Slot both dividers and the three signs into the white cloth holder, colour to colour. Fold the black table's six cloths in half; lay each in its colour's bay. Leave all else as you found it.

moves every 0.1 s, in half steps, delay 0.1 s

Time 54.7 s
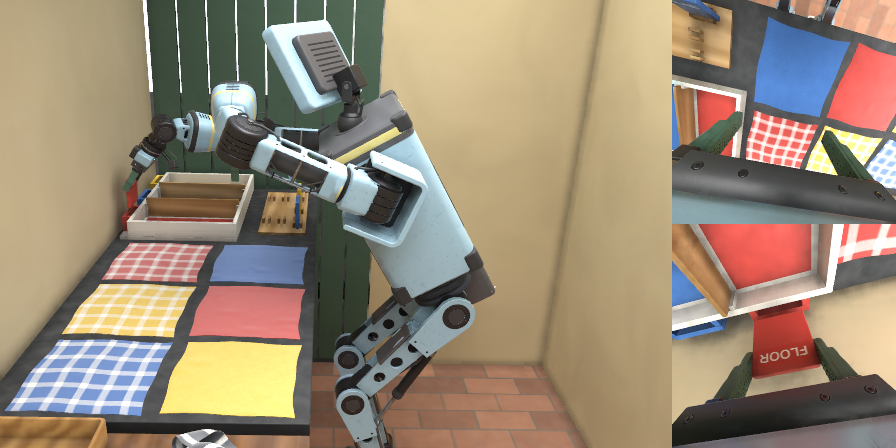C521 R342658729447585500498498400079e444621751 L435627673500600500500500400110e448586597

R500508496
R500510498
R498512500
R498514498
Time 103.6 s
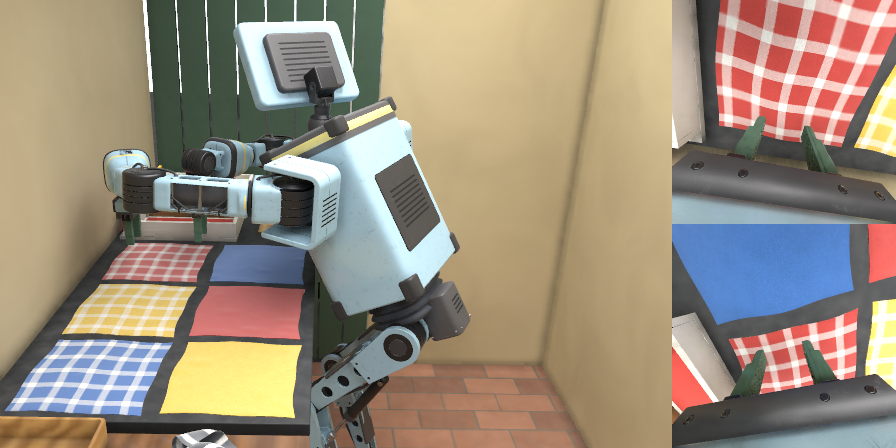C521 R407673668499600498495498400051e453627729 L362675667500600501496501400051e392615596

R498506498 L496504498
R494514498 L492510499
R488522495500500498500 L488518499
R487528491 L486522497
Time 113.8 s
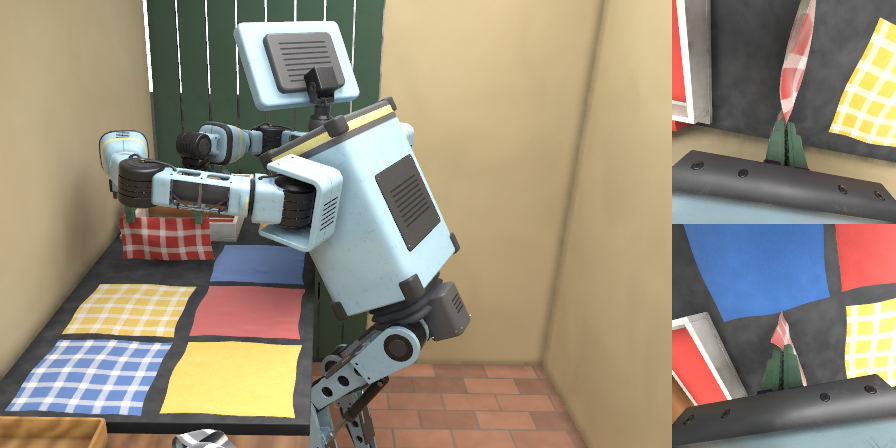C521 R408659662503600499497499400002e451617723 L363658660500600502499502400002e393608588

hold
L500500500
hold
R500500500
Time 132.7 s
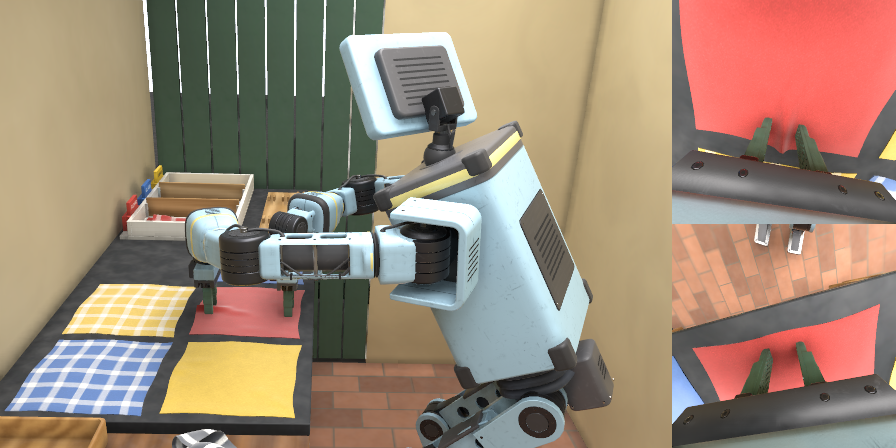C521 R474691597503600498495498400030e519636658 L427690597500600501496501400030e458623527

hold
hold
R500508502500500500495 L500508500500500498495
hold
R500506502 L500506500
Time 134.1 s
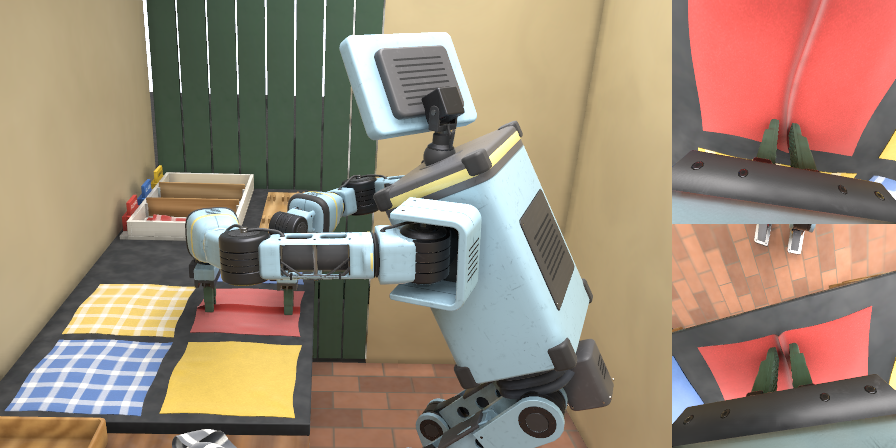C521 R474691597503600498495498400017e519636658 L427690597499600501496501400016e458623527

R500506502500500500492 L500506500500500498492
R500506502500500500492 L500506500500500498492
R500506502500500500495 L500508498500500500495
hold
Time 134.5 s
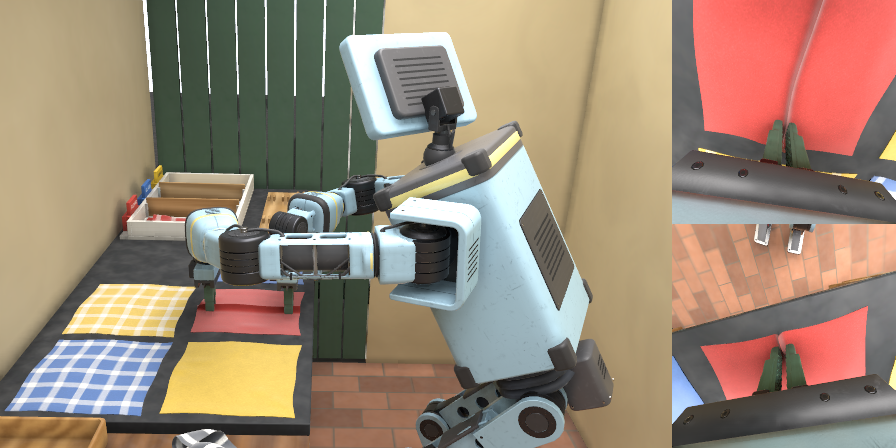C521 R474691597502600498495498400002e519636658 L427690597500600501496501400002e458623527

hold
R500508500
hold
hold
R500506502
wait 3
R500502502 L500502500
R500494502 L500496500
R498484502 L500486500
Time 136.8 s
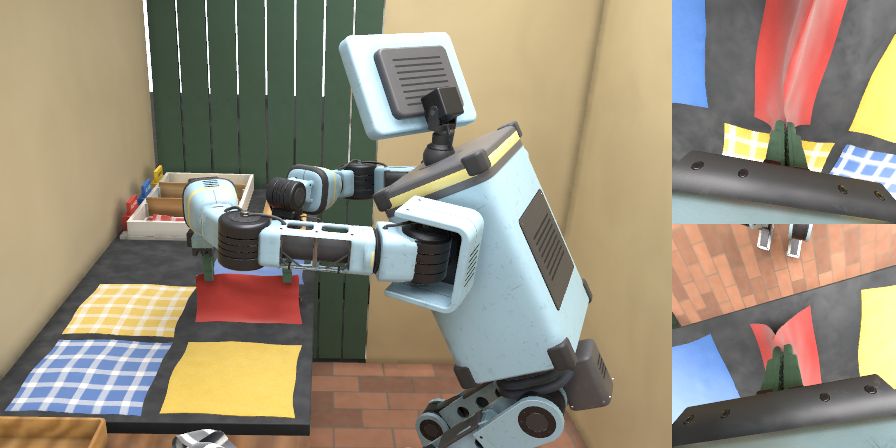C521 R473669597503600498494498400002e517624658 L427668597500600501496501400002e458614525

R501462486500498500500e495468486 L504460478500498500500
R501472490500498500500e498466494 L501470484500498498500
R500482494e500472498 L501482490
R500492496 L500492496
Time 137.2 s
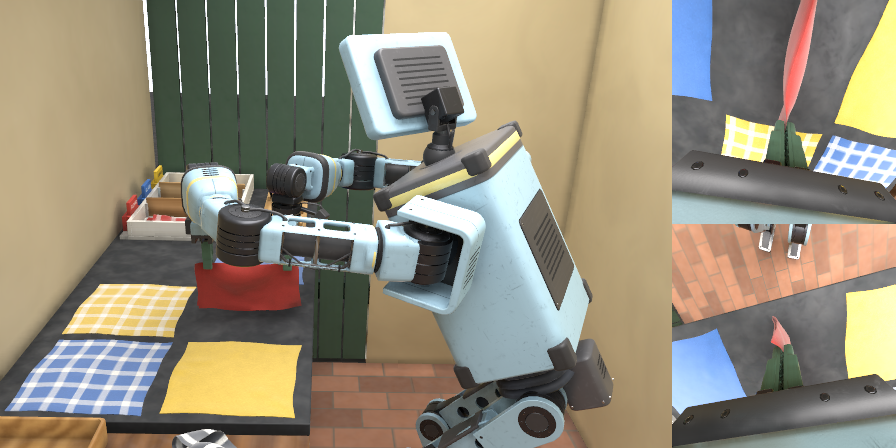C521 R473660594503600499496499400002e516617655 L428659593500600501498501400002e458610521

hold
hold
hold
hold
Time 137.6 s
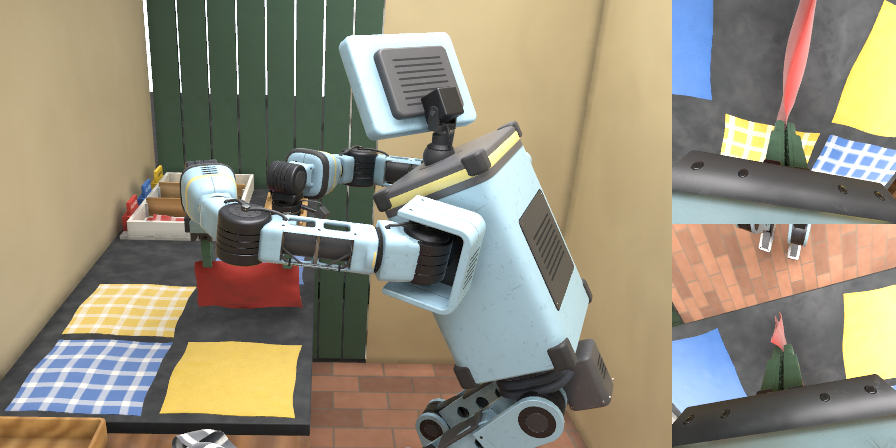C521 R473659594503600498496498400002e516615655 L428658592501600501498501400002e458609520

hold
hold
hold
hold
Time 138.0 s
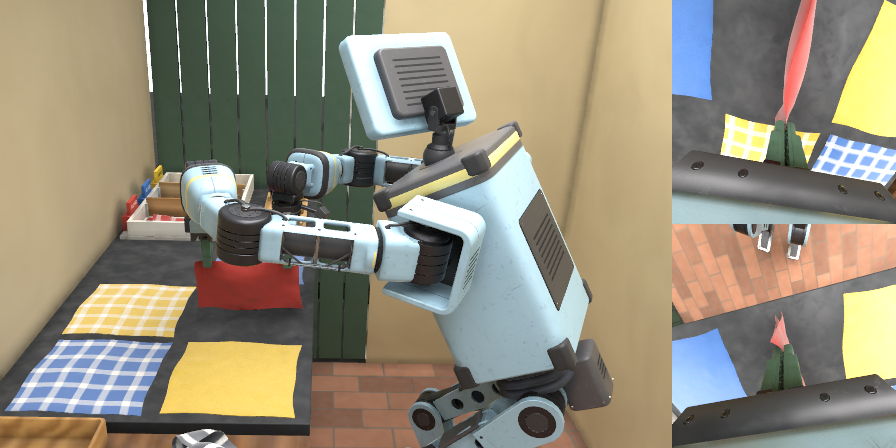C521 R473659594503600498496498400002e516615655 L428658592501600501498501400002e458609521

B503498500
B510494500
B518489500
B525484500
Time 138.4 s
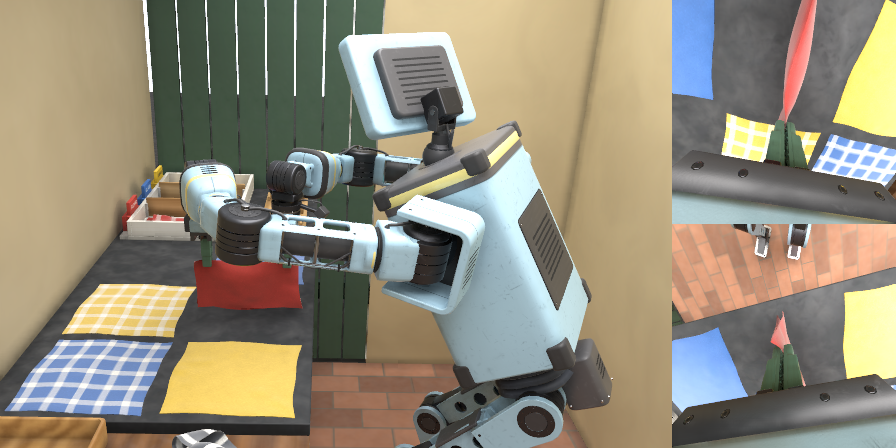C521 R472659595503600499496499400002e515615657 L427658593501600502498502400002e457609522

B531480500
B537476500
B543472500
B548469501
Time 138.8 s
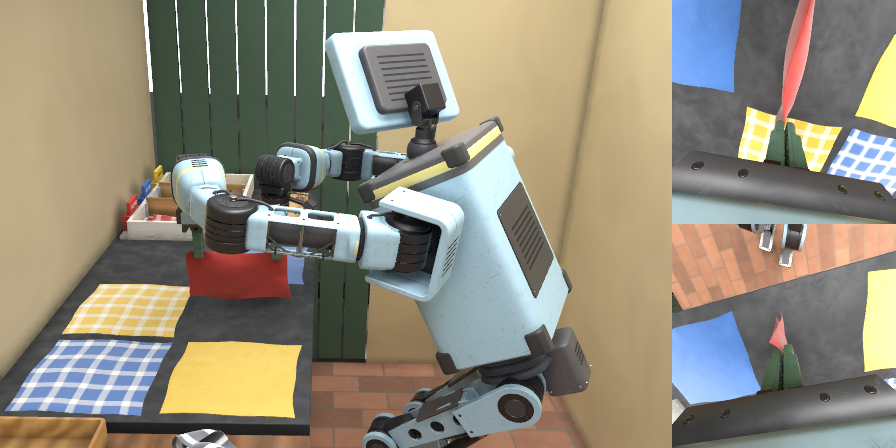C521 R464659609503600499496499400002e507615670 L419658607501600501498501400002e449609536

B552467501
B554466500
B556464500
B558463500
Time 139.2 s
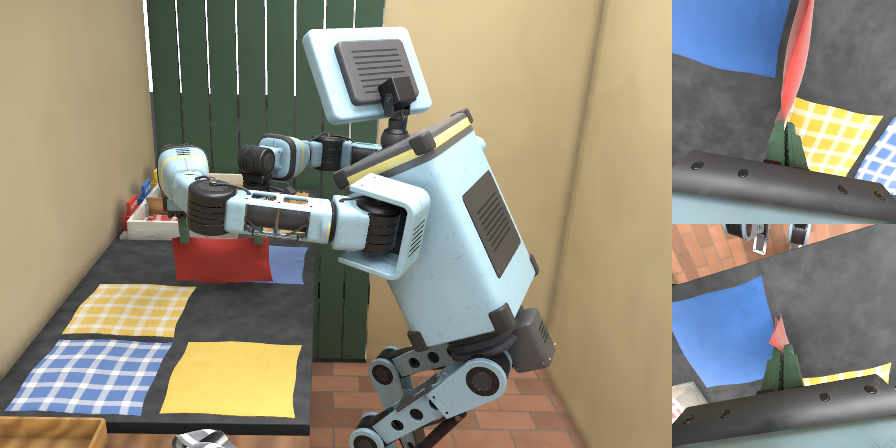C521 R451659631503600498497498400002e494615693 L405658630501600501498501400002e436609558

B558463500
B557464500
B555465501
B552467501
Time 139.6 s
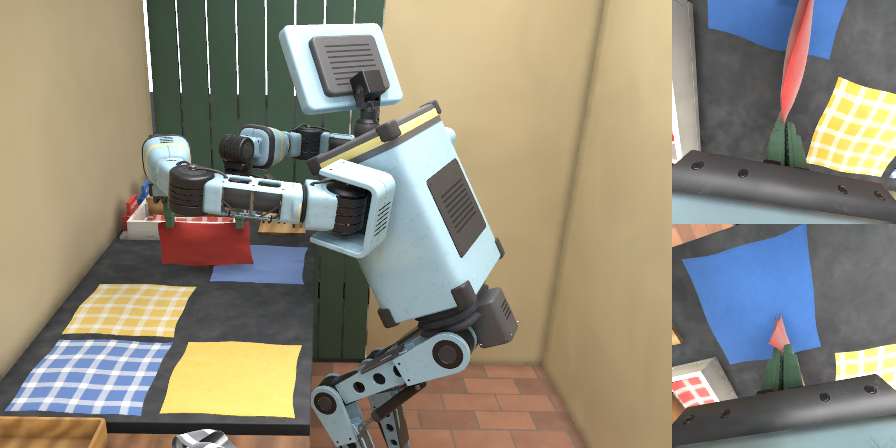C521 R435659658503600498497498400002e478615719 L390659656501600501498501400002e420609584

B549469500
B545471500
B539475500
B533479500
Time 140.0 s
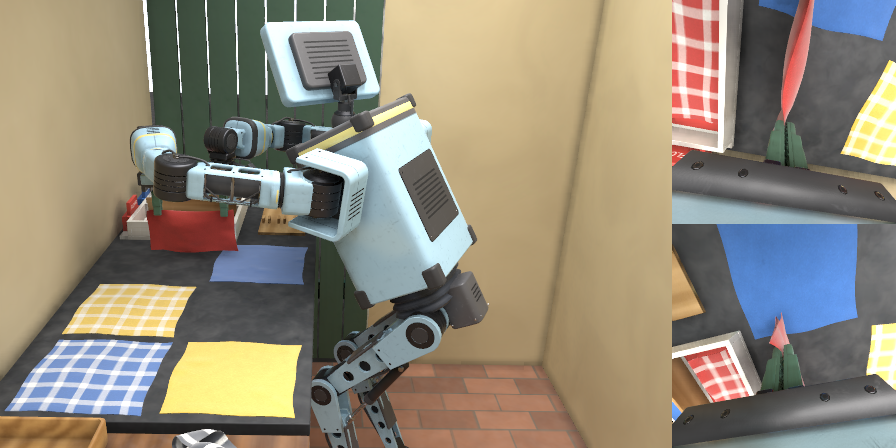C521 R422659680503600498497498400002e465615741 L376659678501600501498501400002e407609606

B527483500
B520487500
B512492500
B505496500
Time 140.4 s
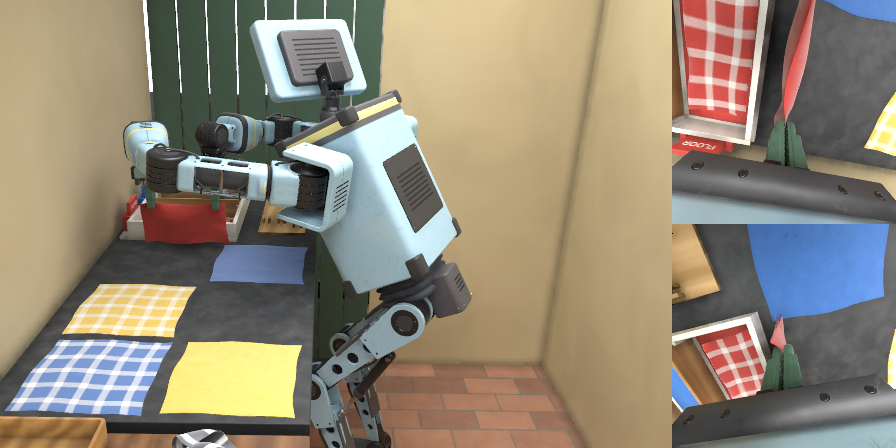C521 R414659692503600498497498400002e457615753 L369659690501600501498501400002e400609619

B503495500
L502498496500498502500 B506488500
B511480500
L499502508 B515474500
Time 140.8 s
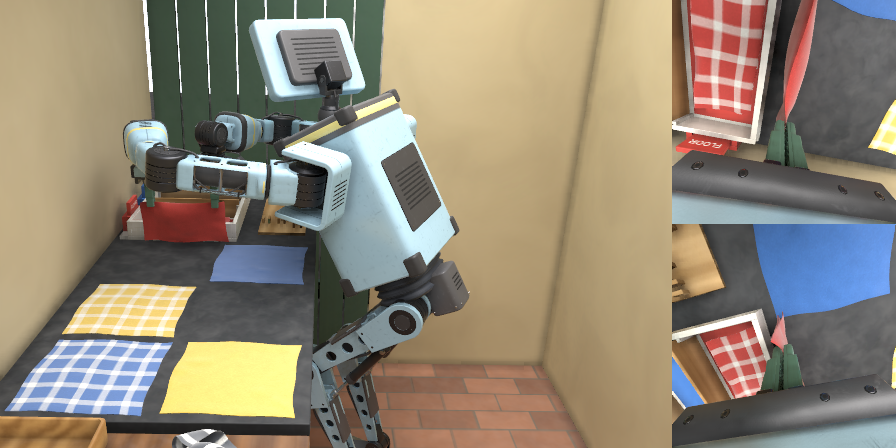C521 R414659695503600499497499400002e457615757 L368658693500600502499502400002e399609622

B515473500
B513476500
B509484500
B504493500
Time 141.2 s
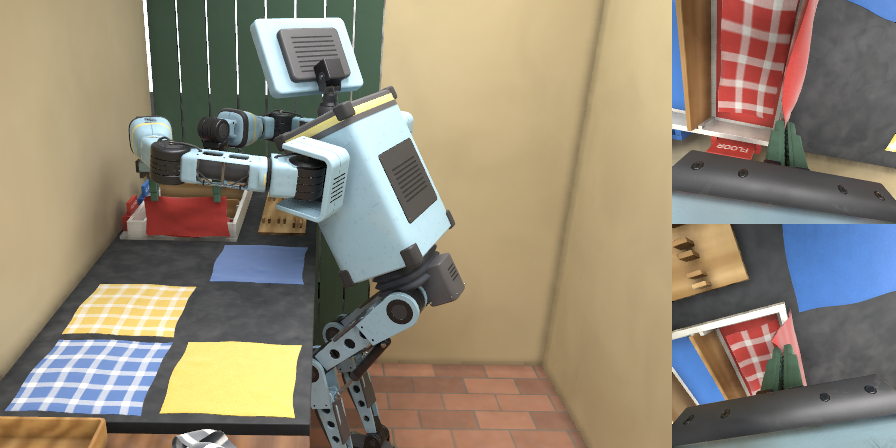C521 R413659709503600498497498400002e456615770 L368659707500600501499501400002e398609635

hold
hold
hold
hold
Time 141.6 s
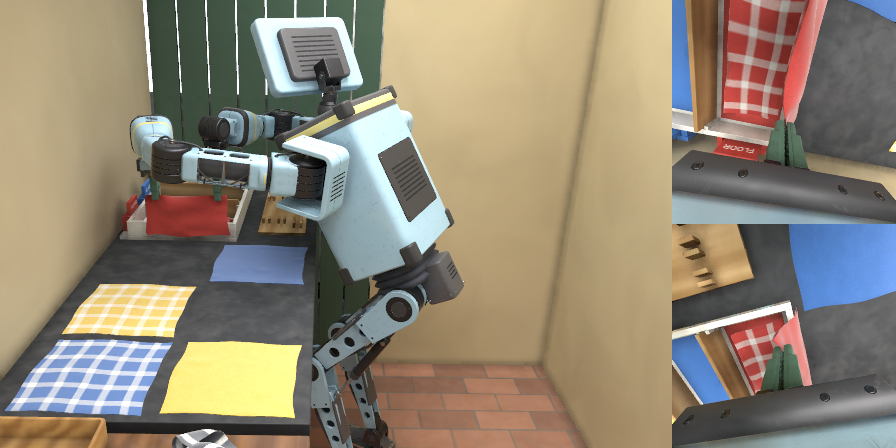C521 R413659710503600498497498400002e456615772 L368658708500600501499501400002e398609637

hold
hold
hold
hold
R496502504 L496500504
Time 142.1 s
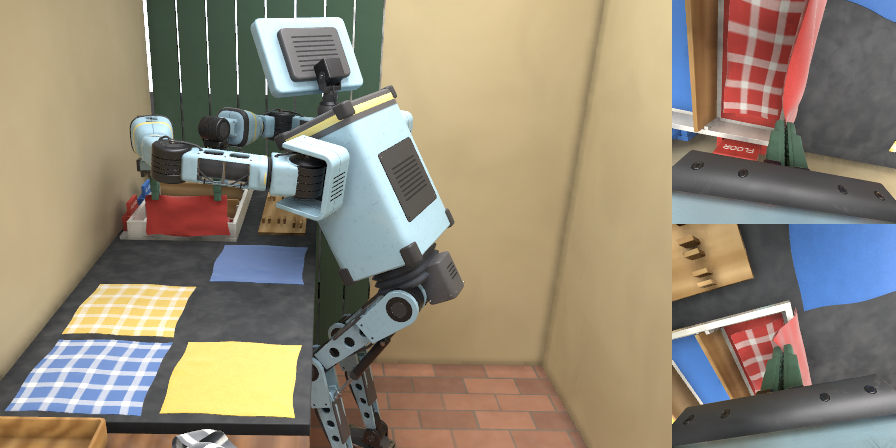C521 R413659710503600498497498400002e456615772 L368658708500600501499501400002e398609637

R494502506 L491502507
R489504509500498500500 L489504513
R485506515 L485506515
R485510517 L485510519502500502500
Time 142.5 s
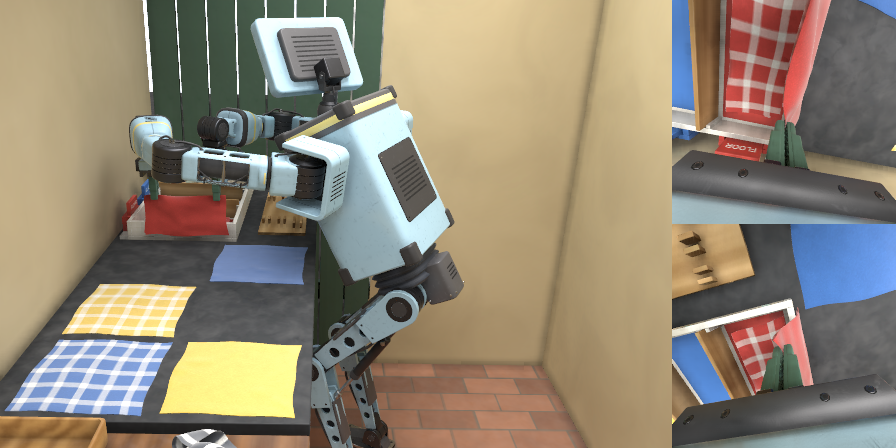C521 R412660711503600498497498400002e456616772 L366659710500600501499501400002e398609639

R489514517 L488512521
R492516522 L492516524
R496520526498498500500 L496520526
R498522526 L498522526
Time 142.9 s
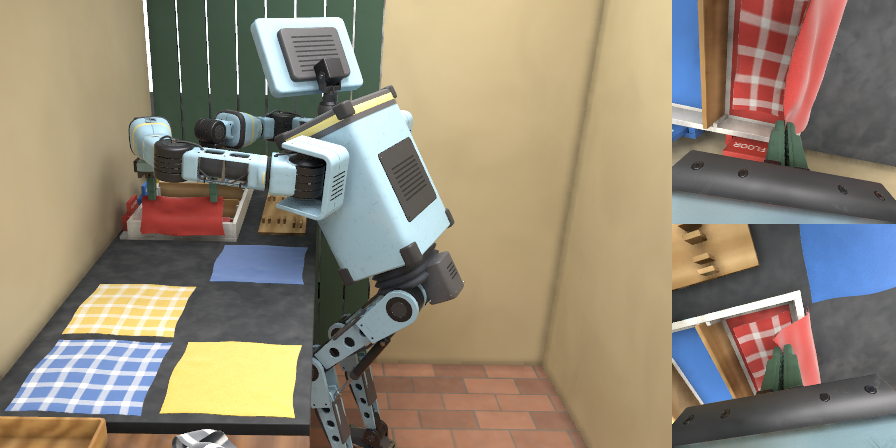C521 R409663716503600498498498400002e457617774 L364661715500600502499502400002e398611644

R500522524 L498520526
R502522524 L498520526
R502522524 L500522526
R500522524 L500524524
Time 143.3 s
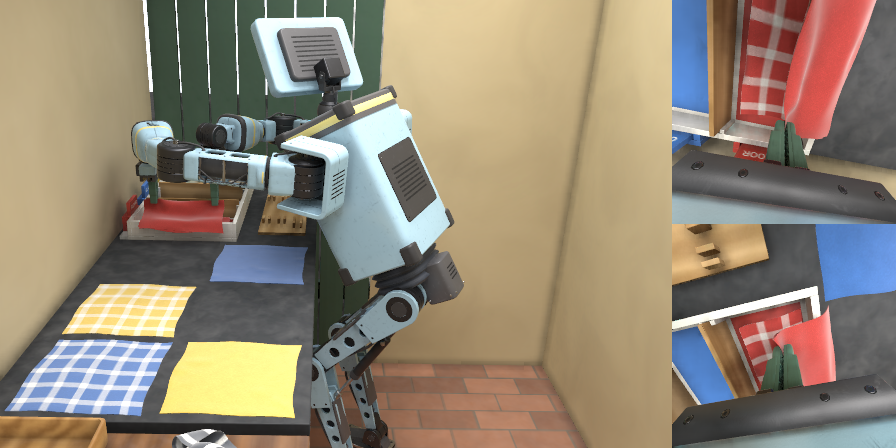C521 R409668721503600498498498400002e458621779 L363666720499600502499502400002e398613650

R500524522 L500522524
R500524522 L500522522
R501522520 L501522520
R501520520 L501522520
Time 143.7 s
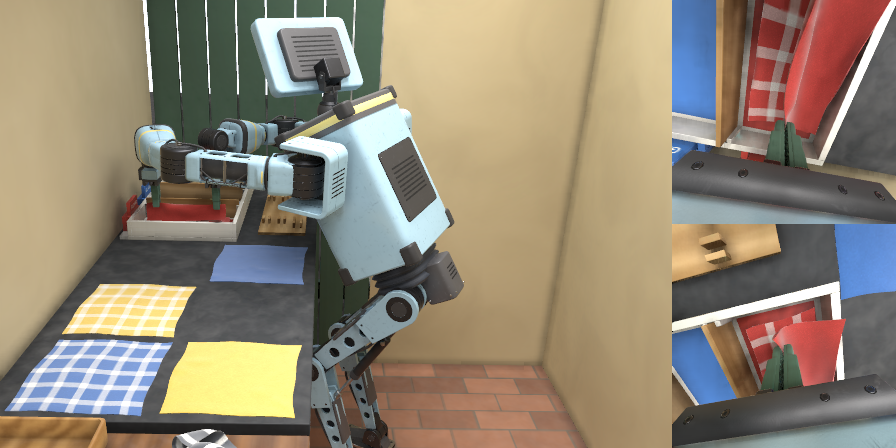C521 R409673726503600498498498400002e460624783 L363671726500600502499502400002e399616656

R503522518 L501522520
R503524518 L501522520
R501522520 L501522520
R501522520 L501522520
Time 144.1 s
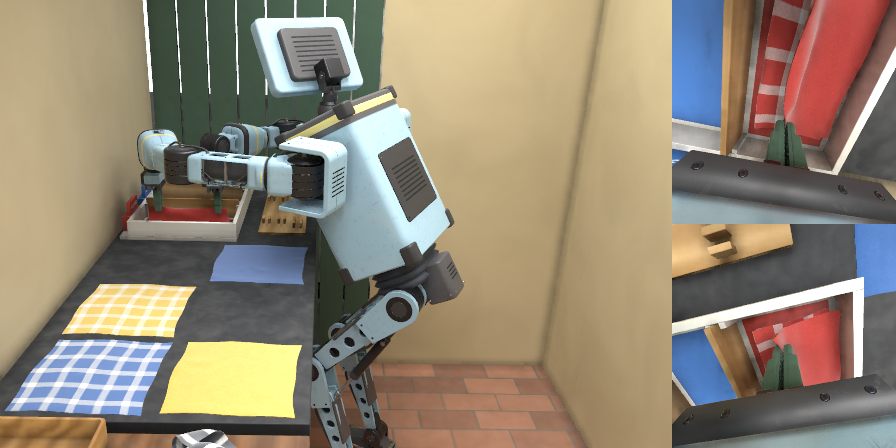C521 R410678730503600498498498400002e461626786 L363676730500600502499502400002e400618661

R501522518e507504515 L501522520
R501518514 L501518516
R501512512 L499514512
R501512510 L499512512
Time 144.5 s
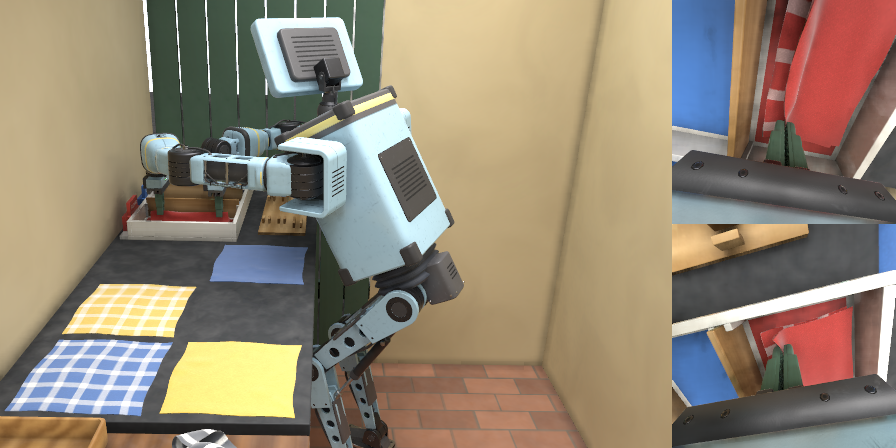C521 R410682734503600498498498400002e463628789 L364681734500600502499502400002e401621666

R501512510 L501512512
R499512510 L501510510
R499510510 L499508508
R500506506 L500508506
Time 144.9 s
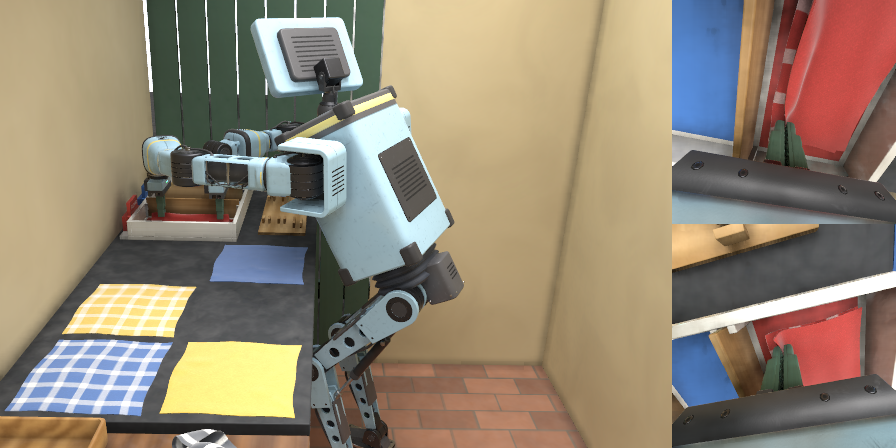C521 R410685737503600498498498400002e464629791 L364683737499600502499502400002e403622669

R502504504 L500506504
hold
hold
hold
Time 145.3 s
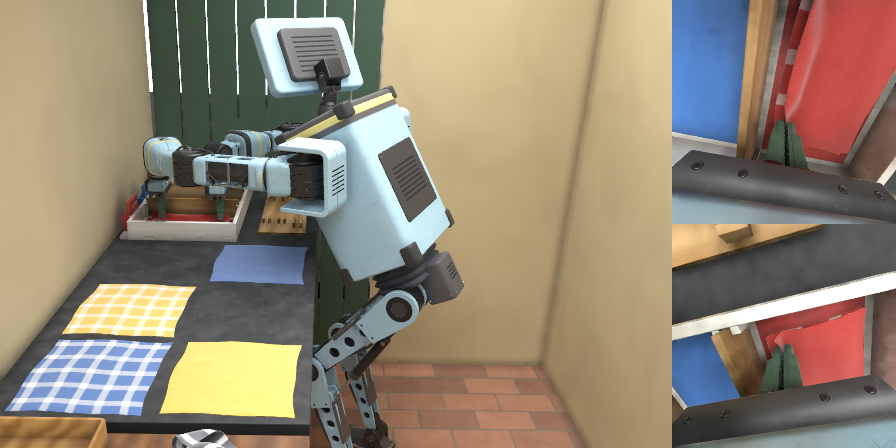C521 R410686738502600498498498400002e464630792 L364684738499600502499502400002e403623670

R498500500500500500514 L500502500498498500514
hold
R500500500 L500500500500500500500
hold
hold
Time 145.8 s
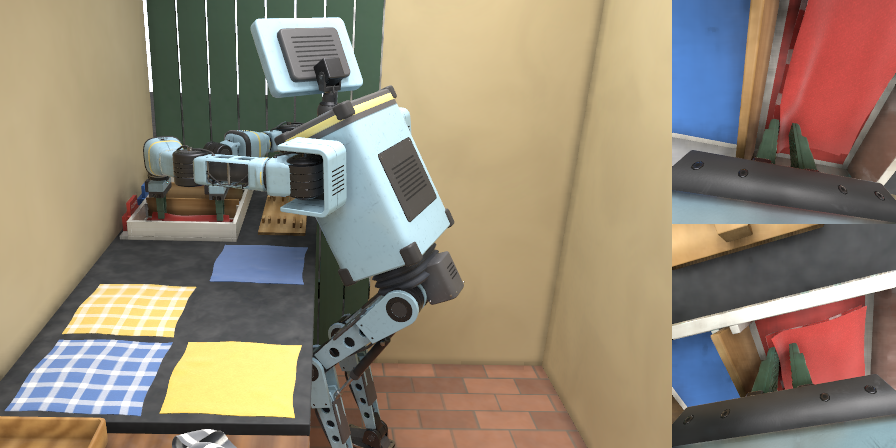C521 R410686738502600498498498400016e464630791 L363684738499600501500501400016e403623670

hold
R500496500 L500494500
R500490500 L500488500
R500480500 L500482500
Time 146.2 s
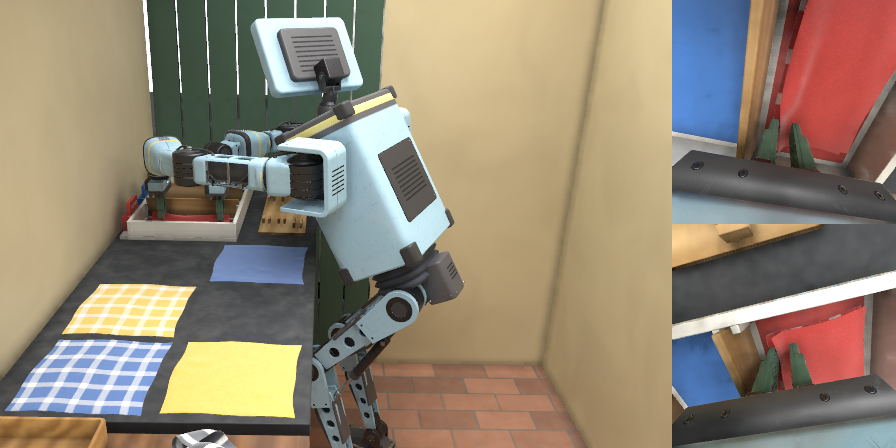C521 R410685738502600498498498400016e464630791 L363683738499600501500501400016e403623670

R500474500 L500476500
R500474500 L500472498
R498474500500500500503 L500472498500500500503
R498468498 L500468496
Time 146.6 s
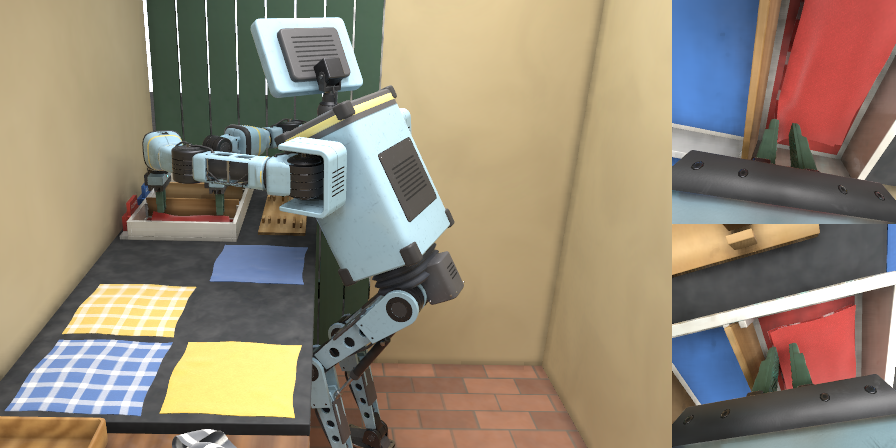C521 R410680738502600498498498400017e464627792 L364678737499600501500501400016e403620670

R498462496 L498460494500500500504
R499458492 L499458490
R499460488500500500509 L499460484500500498507
R496468478500496500500 L496468468500494498500
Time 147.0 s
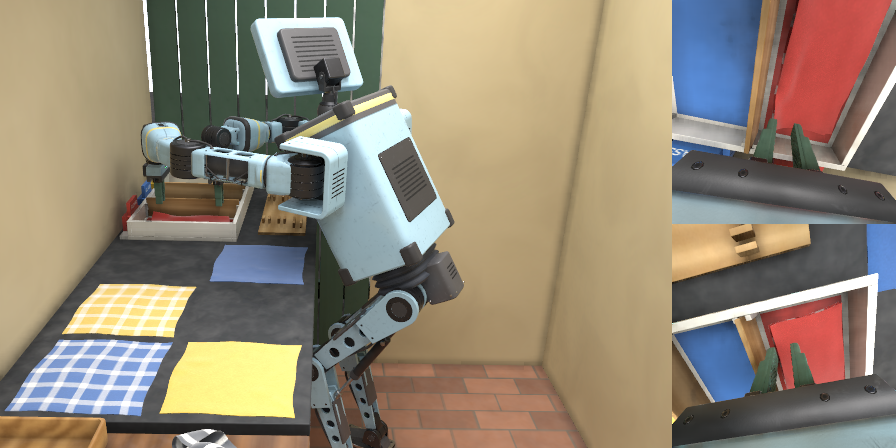C521 R410672736502600498498498400026e463624791 L363670736499600501500501400027e402616668

R492478467500490500506e486482471 L494478449500490500507
R491488459500486500500e484486465 L490490439500488500500
R489494457500486500507e485490463 L491496433500486500506
R489500457500486500500 L493502433498484498500
